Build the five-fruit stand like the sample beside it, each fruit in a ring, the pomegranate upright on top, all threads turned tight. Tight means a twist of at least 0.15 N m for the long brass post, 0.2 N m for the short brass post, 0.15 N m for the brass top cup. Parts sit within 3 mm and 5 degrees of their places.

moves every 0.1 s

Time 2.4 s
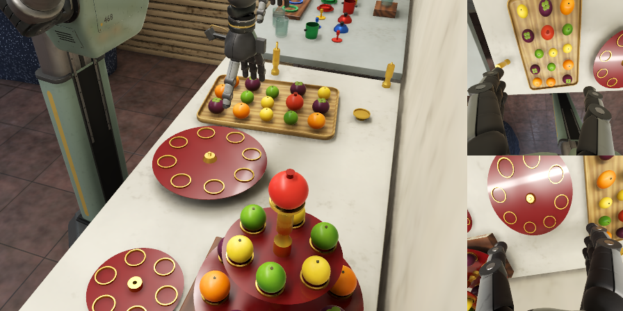C539 R501627478501600500545500590126t500425645i523574647m500574647r477574647e431537453 L524613565500600501456500410126t500576645i523426647m500426647r477426647e489530631

R499499500 L498499500
R498498500 L499497500
R498493500e502495501 L499493500e501494497
R499487500e502489500 L498487500e502488497
R499482500e502483501 L498482499e502482498
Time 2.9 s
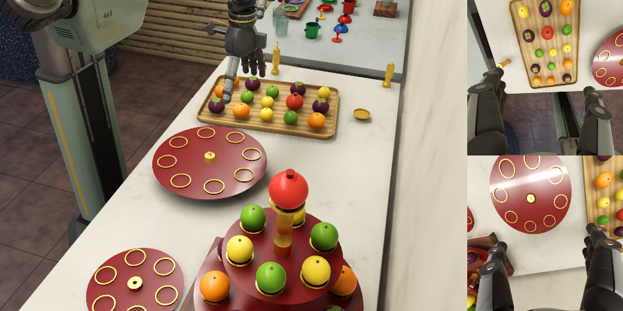C539 R501623478500600500545500590126t500425645i523574647m500574647r477574647e431535453 L524609565500600500456500410126t500576645i523426647m500426647r477426647e489527631

R498478500e501480501 L498478500e501479497
R498473500e501478502 L498473500e500477497
R499473500e501478502 L499473500e500477497
R498477500e502480501 L499477500e501479497
R498480499e502481501 L499479500e502480497
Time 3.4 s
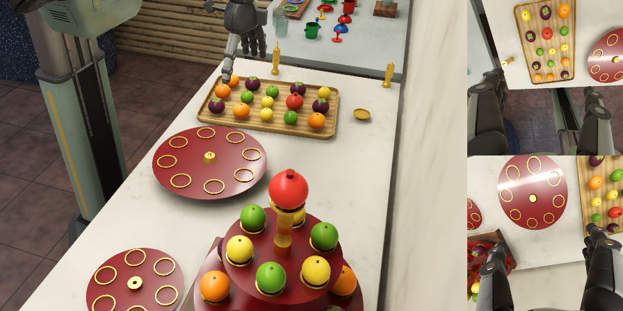C539 R501611478500600500545500590126t500425645i523574647m500574647r477574647e431522453 L524597565500600500456500410126t500576645i523426647m500426647r477426647e489515631

R499480499e502481501 L498479499e502480497
R499479500e502480501 L498479500e501480497
R498478500e502480501 L498478500e501479498
R498478500e502480501 L498478500e501479497
R498478500e502480501 L498478500e501479497
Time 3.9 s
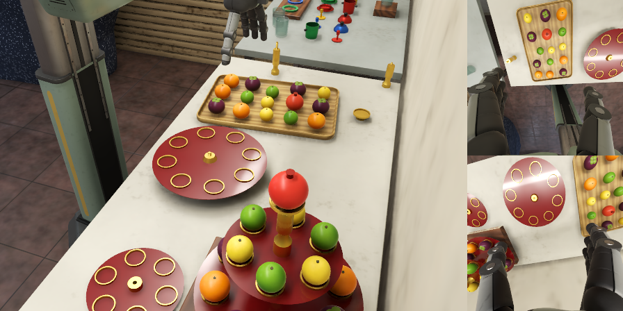C539 R501599478500600500545500590126t500425645i523574647m500574647r477574647e430511453 L524585565500600500456500410126t500576645i523426647m500426647r477426647e488503631

R498479500e502481501 L499479500e502480497
R499479500e502480501 L499479500e502480497
R499479500e502480501 L498479500e502480497
R498479500e502481501 L498479500e501480497
R498480500e502482500 L498479500e501480497
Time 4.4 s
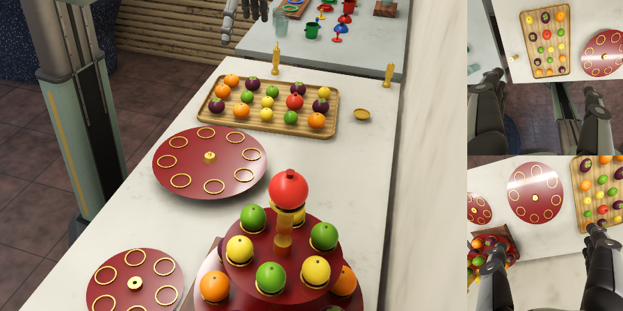C539 R501587478500600500545500590126t500425645i523574647m500574647r477574647e430500453 L524574565500600500456500410126t500576645i523426647m500426647r477426647e488492631

R498482499e503483500 L498481500e502481497
R498485499e503483500 L499485499e504482498
R499490500e503488500 L499490499e504488498
hold
hold
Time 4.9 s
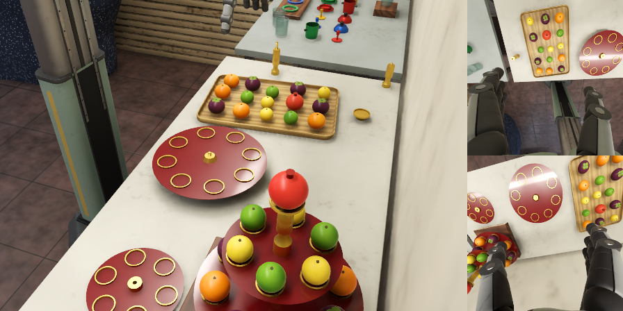C539 R501582478500600500545500590126t500425645i523574647m500574647r477574647e431492453 L524569565500600500456500410126t500576645i523426647m500426647r477426647e489485631

hold
R498498500 L498498500
hold
B500500498
B503498489
B508496473
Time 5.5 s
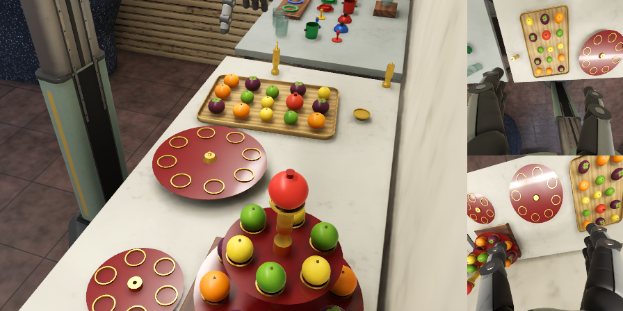C539 R501582477500600500545500589126t500425645i523574647m500574647r477574647e430492452 L524568564500600500455500411126t500576645i523426647m500426647r477426647e490485629

B513493455
B515491443
B517490437
B517490437
B516491442
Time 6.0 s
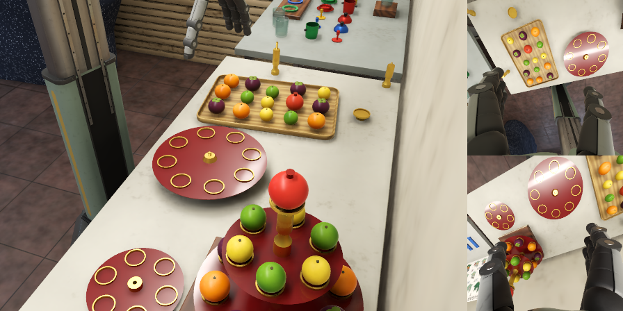C539 R486583445500600500563500578126t500425645i523574647m500574647r477574647e411492437 L527569525500600501437500422126t500576645i523426647m500426647r477426647e507485598

B512493455
B507496472
B502498489
hold
hold
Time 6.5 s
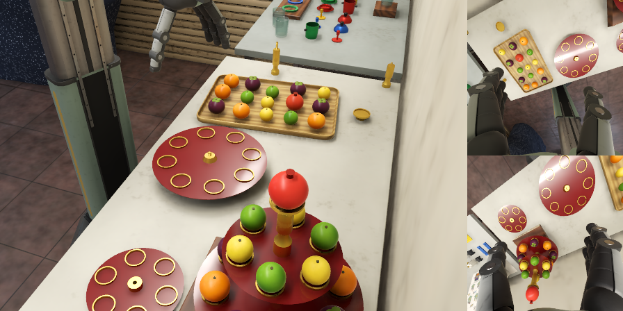C539 R476582434501600500570499571126t500425645i523574647m500574647r477574647e402492432 L524568510500600501430501428126t500576645i523426647m500426647r477426647e512485584

hold
hold
hold
hold
hold
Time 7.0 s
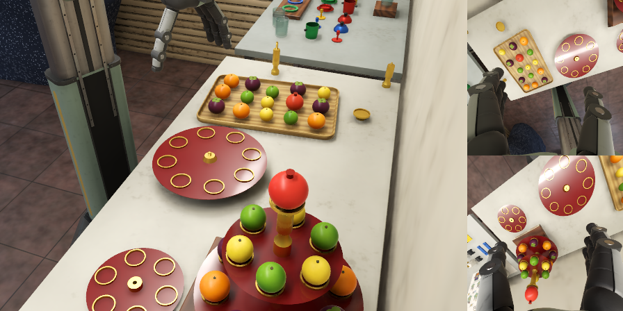C539 R477582434500600500570500571126t500425645i523574647m500574647r477574647e402492432 L525569510500600501430500428126t500576645i523426647m500426647r477426647e513485584

hold
hold
R493515493t500502500i500498500m500498500r500498500 L493515506500499500500t500498500i500502500m500502500r500502500
R488531483t500505500i500495500m500495500r500495500 L487531510500498500500t500494500i500506500m500506500r500506500
R485542477t500508500i500492500m500492500r500492500 L483541512500497500500t500491500i500509500m500509500r500509500
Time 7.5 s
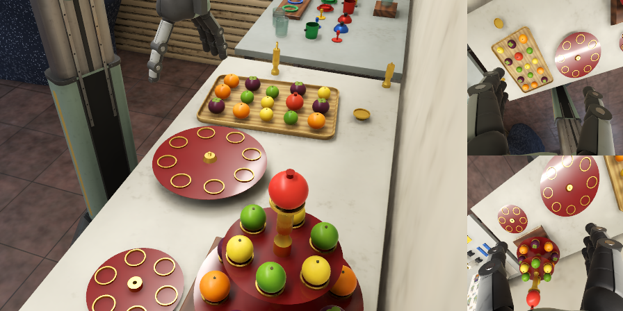C539 R474589431500600500570500571126t500427645i523571647m500571647r477571647e401496429 L522575513500600501431500427126t500573645i523429647m500429647r477429647e515488586

R484544475500499500500t500510500i500490500m500490500r500490500 L482544514500497500500t500490500i500510500m500510500r500510500
R483545476t500510500i500489500m500489500r500489500 L482546515500497500500t500490500i500510500m500510500r500510500e513519504
R482545477t500508500i500489500m500489500r500489500e494531481 L482547515500496500500t500492500i500511500m500511500r500511500e515524501
R482546477500499499500t500507499i500489499m500489499r500489499e493535481 L482547515500495500500t500493500i500511500m500511500r500511500e519531500
R483546476t500506500i500489500m500489500r500489500e493538481 L483546514500496500500t500494500i500511500m500511500r500511500e519536499
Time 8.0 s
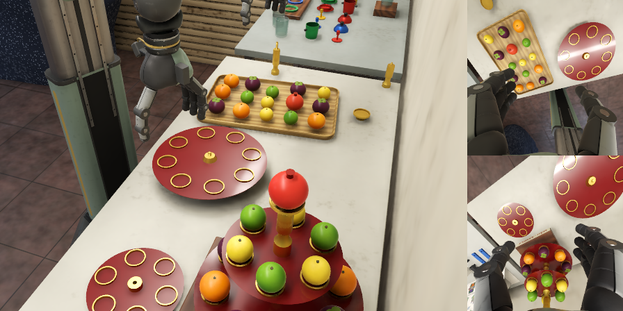C539 R466614417500600500569500572098t500439646i523555647m500555647r477555647e397511418 L513601520499600501437500423098t500560646i523445647m500445647r477445647e523501588

R484545475500499500500t500506500i500489500m500489500r500489500e494536485 L484546514499496499500t500494500i500511500m500511500r500511500e516535497
R483545476t500507499i500489500m500489500r500489500e494536487 L483547514499495499500t500493500i500510500m500510500r500510500e514533496
R483545477499499500500t500509500i500488500m500488500r500488500e494537489 L482547515500495500500t500492499i500504500m500504500r500504500e514536495
R483545477t500509500i500488500m500488500r500488500e495535492 L482546514500495500500t500491499i500504500m500504500r500504500e514542497
R484545476t500510500i500488500m500488500r500488500e495537493 L482547515500495500500t500490500e511542496
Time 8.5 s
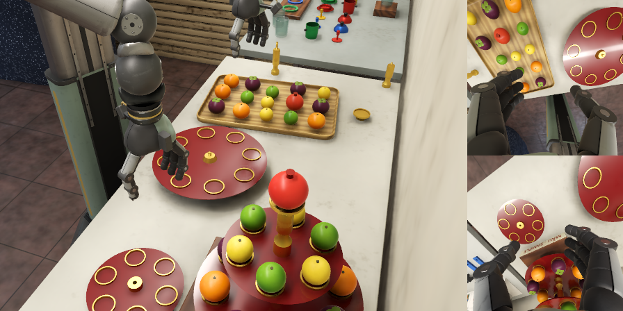C539 R458639404500600500568500573072t500449645i523539647m500539647r477539647e393531411 L504627528500600501444500417078t500551645i523456647m500456647r477456647e531522587

R484544476500499499500t500510500i500495500m500495500r500495500 L483546515499495500500t500499500e507541497
R484545477t500510500i500495500m500495500r500495500 L482545515499496500500t500492500i500507499m500507499r500507499e505540498
R483545477500499500500t500510500i500496500m500496500r500496500 L481545517500496500500t500500499i500501500m500501500r500501500e504542499
R484544477t500510500e504534503 L480544517500496500500t500496500e502540499
R485544477t500502500i500498500m500498500r500498500e503539504 L479543517499496500500t500498500e498541504
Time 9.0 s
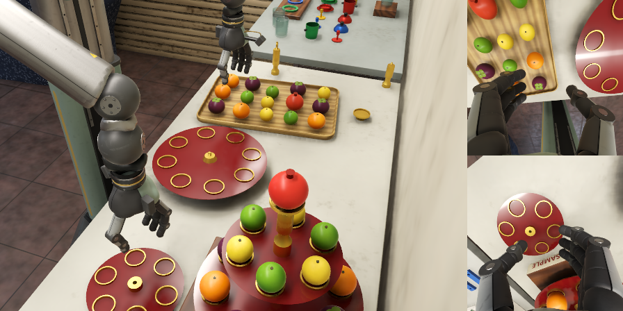C539 R450664390500600501567500574051t500462645i523530647m500530647r477530647e392548411 L494652536500600501451500413068t500545645i523460647m500460647r477460647e534544586

R485541479t500509498i500494499m500494499r500494499 L477543519499496500500e496541507
R488534482499499499500t500503500i500499500m500499500r500499500 L477540520500497500500
R491522488t500502500e505524505 L479532518500498500500
R494513494t500502500i500502500m500502500r500502500e503518504 L482524515
R497505497e502509503 L487515511499499500500
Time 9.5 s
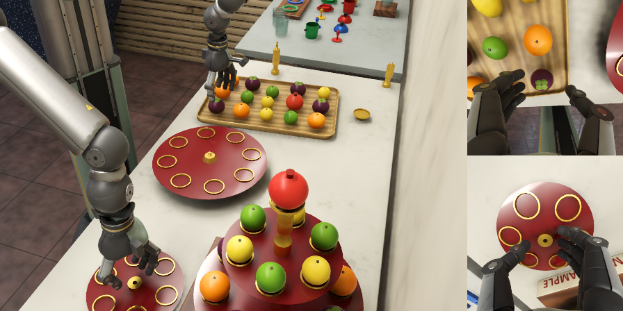C539 R444681381500600500566500575044t500466645i523528647m500528647r477528647e393562413 L483672546500600501455501411067t500544645i523459647m500459647r477459647e532561588

L493507506e497508506
R499498501 L497502503e497506505
L499500501
hold
hold
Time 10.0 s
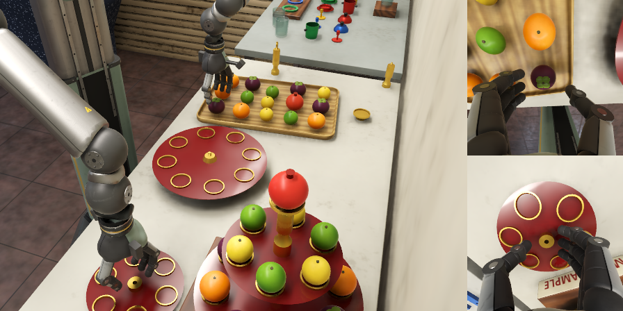C539 R444681381500600500566500575043t500468645i523529646m500529646r477529646e393562413 L481674547500600500455500410067t500544645i523459647m500459647r477459647e531563590

hold
hold
R499498501 L499499501
R498498502 L498499501
hold
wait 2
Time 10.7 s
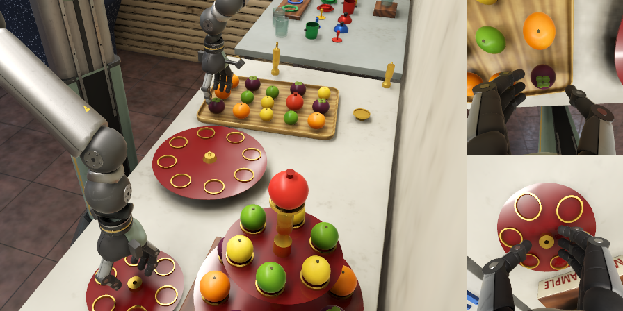C539 R444681382500600500566500575043t500468645i523529646m500529646r477529646e392562413 L481674547500600500456500410067t500544645i523459647m500459647r477459647e531563590

L497510501
L494521501
L495526501
L497526501t500498500i500502500m500502500r500502500
L499521501t500495500i500505500m500505500r500505500
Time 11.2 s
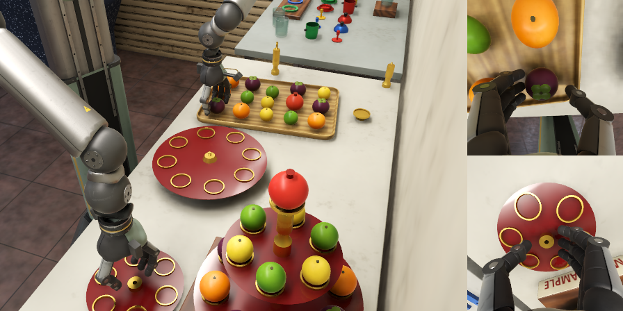C539 R444681382500600500566500575043t500468645i523529646m500529646r477529646e393562413 L479685548500600500455500410066t500543645i523459647m500459647r477459647e529570588

L499515500t500492500i500509500m500509500r500509500
L499507500t500489500i500511500m500511500r500511500
Lt500488500i500512500m500512500r500512500
Lt500488500i500512500m500512500r500512500
L499500500t500499500i500500499m500500499r500500499
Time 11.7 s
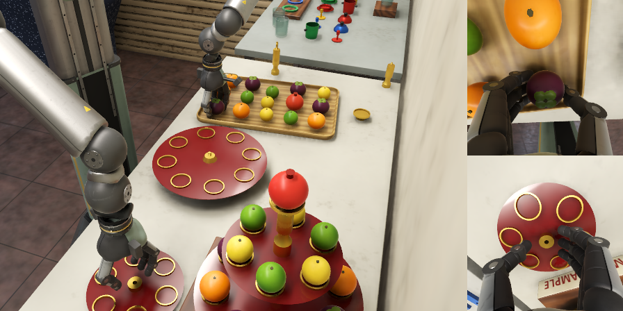C539 R444681382500600500566500575043t500468645i523529646m500529646r477529646e393562413 L479688548500600500455500410042t500531645i523474647m500471647r477474647e529572587

L499498500t500496499i500501499m500502499r500501499
L499486499500501500500t500494498i500501499m500503499r500500499
L498473495t500494498
L495469482500503499500t500494499i500504500m500506499r500503500e506488475
L492471467500506499500i500505499e505491455
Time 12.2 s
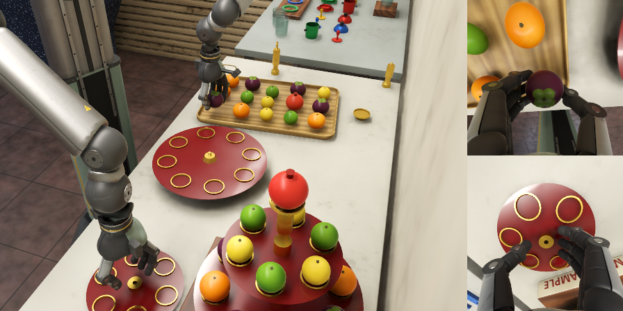C539 R444681382500600500566500575043t500468645i523529646m500529646r477529646e393562413 L478678542500600499452500412041t500529644i523472647m500471647r477475646e530568584

L491477455501508500500m500507499e502494444
L490483451501509500500i500505499r500502500e497495442
L489487450500511500500
L488490449500512500500
R499498502 L488492449500512500500
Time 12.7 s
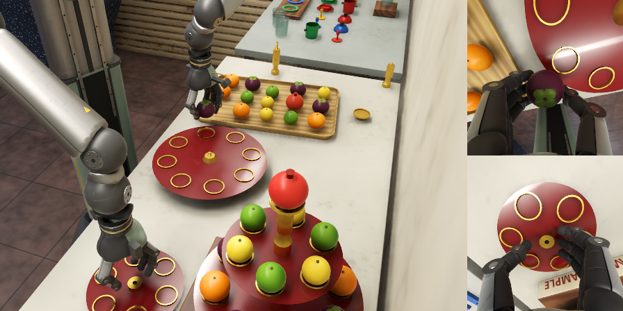C539 R444681381500600500566500575043t500468645i523529646m500529646r477529646e392562413 L473670514500600500436500423040t500529645i523473646m500472647r477477646e528566554

L489493448500512499500
L489495447500513500500
L488496447500513500500
L489497449499512500500
L489497449499512500500
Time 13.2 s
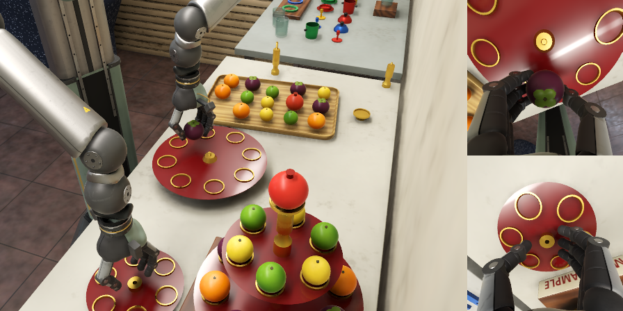C539 R444681381500600500566500575043t500468645i523529646m500529646r477529646e392562413 L467669485500600500420500440040t500529645i523473646m500472647r477477646e518564530

L490498449499512500500
L489498449499511500500
L489499450500509500500
L490500453500507500500
L492500463499505500500
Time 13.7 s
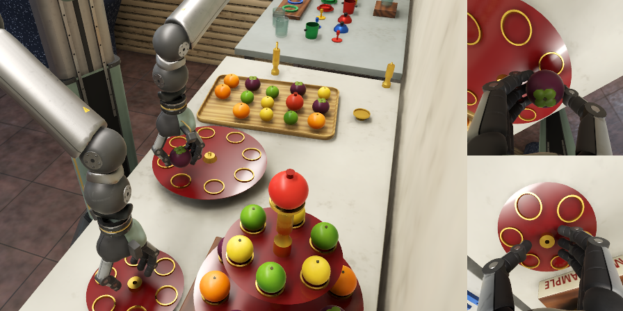C539 R444681381501600500566500575043t500468645i523529646m500529646r477529646e392562413 L461669457500600501410500455040t500529645i523473646m500472647r477477646e501563511

L495499476
L498499488
hold
hold
hold
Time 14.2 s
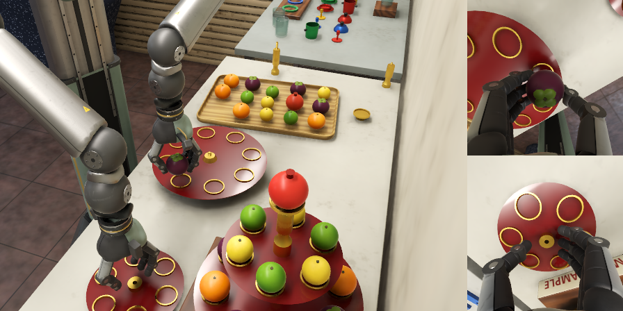C539 R444681381500600500566500575043t500468645i523529646m500529646r477529646e392562413 L461669452500600500410500456040t500529645i523473646m500472647r477477646e496563507

hold
hold
hold
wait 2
L502506505
L503514507
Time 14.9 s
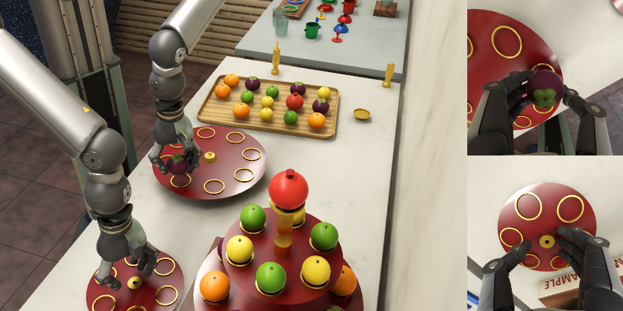C539 R444681381500600500566500575043t500468645i523529646m500529646r477529646e392562413 L461671453500600500410500456040t500529645i523473646m500472647r477477646e496563508

L502517506
L501516504
L500513502
L500510502t500496499i500503499m500504499
L500504501t500499500i500501500m500501500
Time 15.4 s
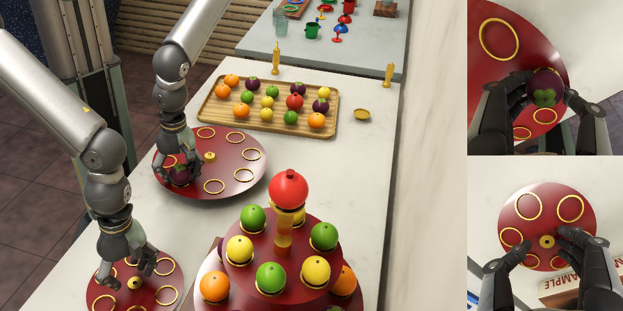C539 R444681381500600500566500575043t500468645i523529646m500529646r477529646e392562413 L461678454500600500410500456041t500530645i523473646m500471647r477477646e495568508

Lt500501500i500499500m500499500
Lr500499500
L500501502t500501500i500499500m500499500r500498500
Lt500501500i500499500m500499500
Lt500503500i500497500m500497500r500496500
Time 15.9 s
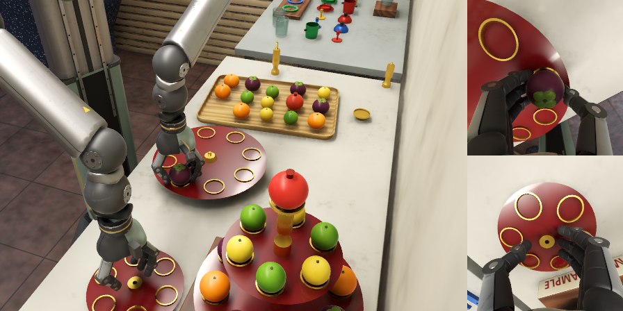C539 R444681381500600500566500575043t500468645i523529646m500529646r477529646e392562413 L461678454501600500410500456044t500531645i523472646m500470647r477476646e494568508

Lt500507500i500492500m500492500r500491500
Lt500510500i500487500m500488500r500487500
Lt500509500i500488500m500486500r500487500
Li500493501m500487500
Lm500490500
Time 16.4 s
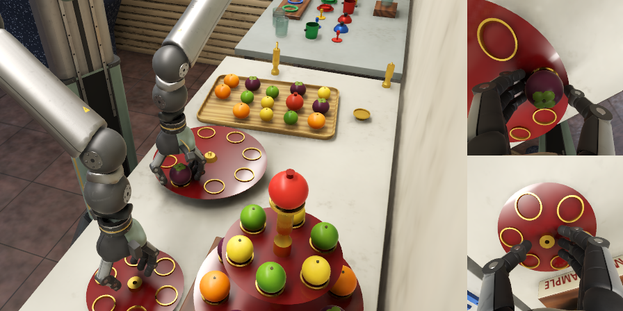C539 R444681381500600500566500575043t500468645i523529646m500529646r477529646e392562413 L461679454500600500410500456067t500541645i523460646m500456646r477461646e494568508

Li500498501
Li500498500m500501500
Lm500506500
Lm500507500
Li500499500
Lm500503500
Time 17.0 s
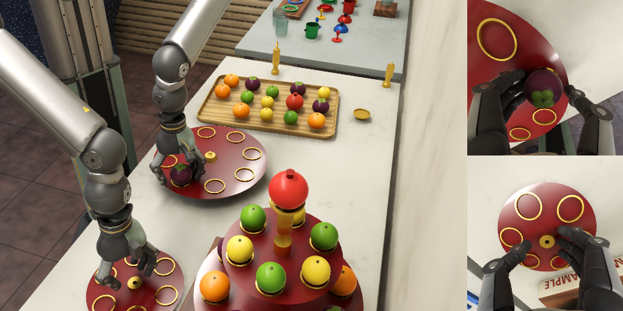C539 R444681381500600500566500575043t500468645i523529646m500529646r477529646e392562413 L461679454501600500410501456066t500542645i523459646m500459646r477460646e494568508

Lm500503500
L500497502
L501485503
L503471506t500502500i500499500m500499500r500498501
L507465517500498500500m500498500
L513469531500494500500
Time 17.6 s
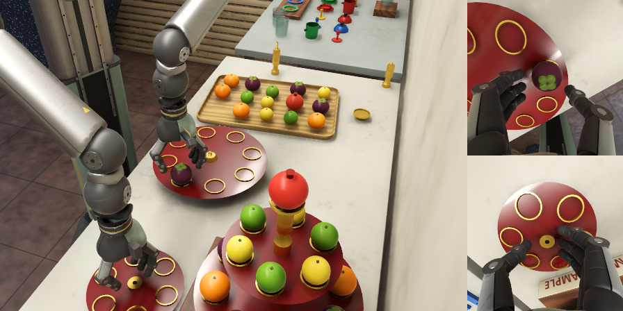C539 R444681381500600500566500575043t500468645i523529646m500529646r477529646e392562413 L462671456500600500410500456064t500542645i523459647m500460646r477459646e501562511

L518477541500492500500m500498500r500499500
L521484548500490500500
L522491550500489500500
L523496550501489500500
L522500550501489500500e527498541
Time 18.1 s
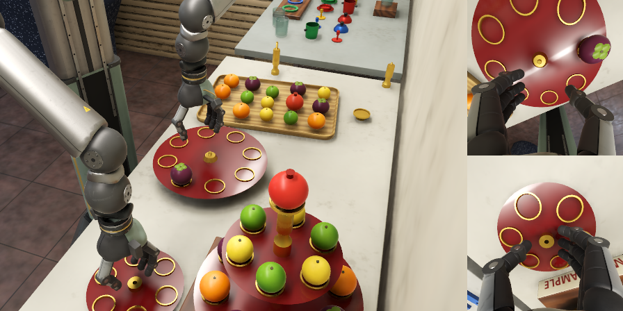C539 R444681381500600500566500575043t500468645i523529646m500529646r477529646e392562413 L474661482501600500421500439067t500543645i523458647m500458646r477458647e519559531

L521504550500488501500e524499544
L522506550500487500500
L522508550500487500500
L521510550500488500500
L521513550501488500500
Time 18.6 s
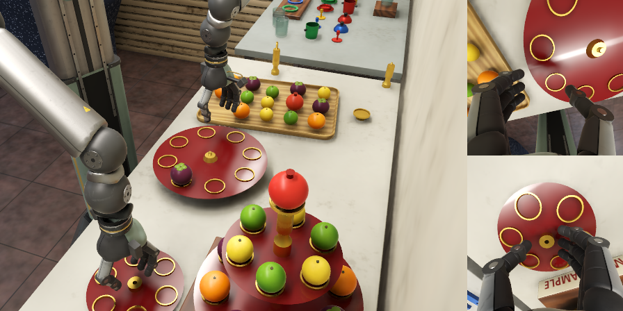C539 R444681381500600500566500575043t500468645i523529646m500529646r477529646e392562413 L486665509500600499437500422067t500543645i523458647m500458646r477458647e530560557

L521514548500489500500
L521516548500490500500
L520517546500491500500
L518518542500492500500
L513514531500495500500e497500532
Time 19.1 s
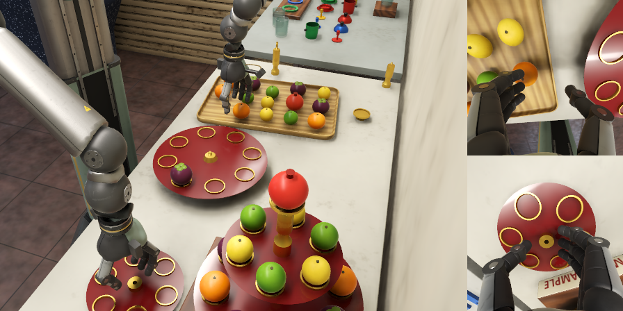C539 R444681382500600500566500575043t500468645i523529646m500529646r477529646e392562413 L497674534500600500453500412067t500543645i523458647m500458646r477458647e532561586

L509510521500497500500e498498519
L505506512
L503504508
hold
hold
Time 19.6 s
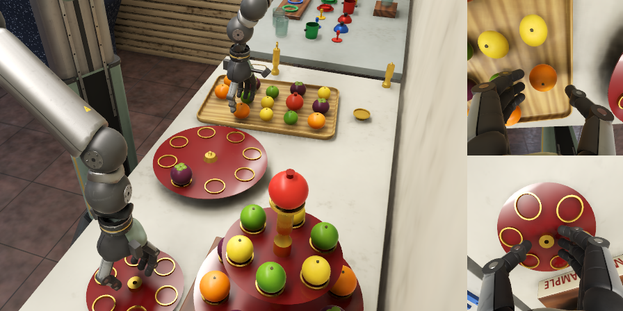C539 R444681381500600500566500575043t500468645i523529646m500529646r477529646e392562413 L500678541500600500455500411067t500543645i523458647m500458646r477458647e531561593

hold
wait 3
L499499499
hold
hold
hold
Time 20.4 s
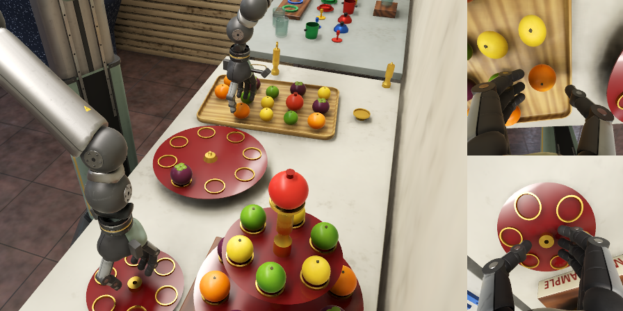C539 R444681382500600500566500575043t500468645i523529646m500529646r477529646e392562413 L500677541500600500455500411067t500543645i523458647m500458646r477458647e531561593

L498509501
L497518501
L497520501
L498519500t500498500i500502500m500502500r500502500
L498515500t500495500i500505500m500505500r500505500
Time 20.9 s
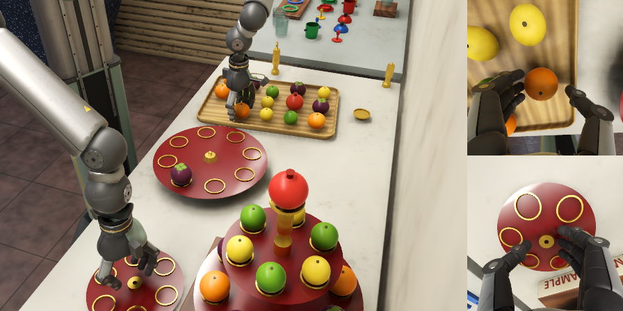C539 R444681382500600500566500575043t500468645i523529646m500529646r477529646e392562413 L499685541500600500455500411067t500543645i523458647m500458646r477458647e530566590

L499511501t500491500i500509500m500509500r500508500
L500506501t500489500i500511500m500511500r500511500
Lt500488500i500512500m500512500r500512500
Lt500488500i500512500m500512500r500512500
Lt500495500i500506500m500510500r500512500
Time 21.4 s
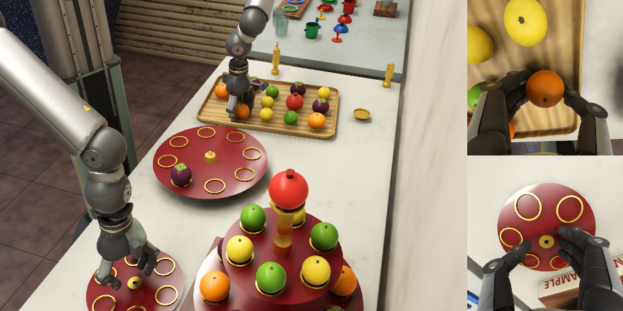C539 R444681382500600500566500575043t500468645i523529646m500529646r477529646e393562413 L499688541500600501455501411042t500531645i523472647m500471647r477468647e530567589

Lt500500499i500505500m500499500r500511500
Lt500497499i500501500m500502500r500498500
Lt500494498i500503499m500503499r500497499
Lt500491498m500504499
Li500504499r500500499
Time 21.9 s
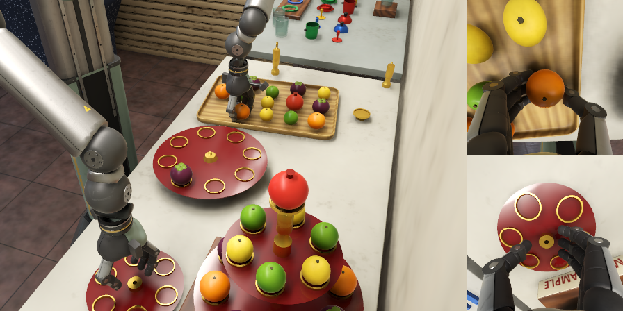C539 R444681382500600500566500575043t500468645i523529646m500529646r477529646e393562413 L499689541500600501455501411040t500529645i523473647m500471646r477473646e530567589

Lt500494499r500501500
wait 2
L499487499
L498474495
L495469482t500497500i500503500r500499501
L492470469r500499500
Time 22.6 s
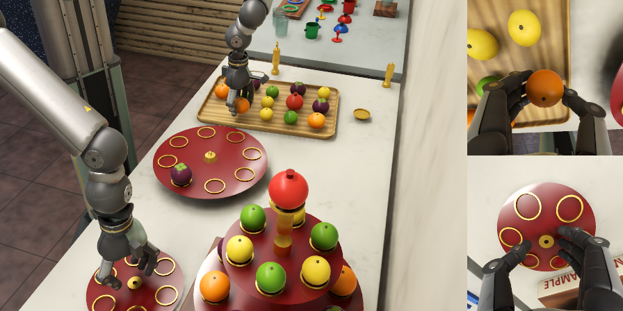C539 R444681382500600500566500575043t500468645i523529646m500529646r477529646e392562413 L498680537500600500455500411039t500528644i523473646m500471646r477474646e531564589

L490476459t500496499i500504499m500505499e505493457
L490482452t500495499r500501500
L490488450t500494499r500501500
L489490449i500504499m500505499
L488492451
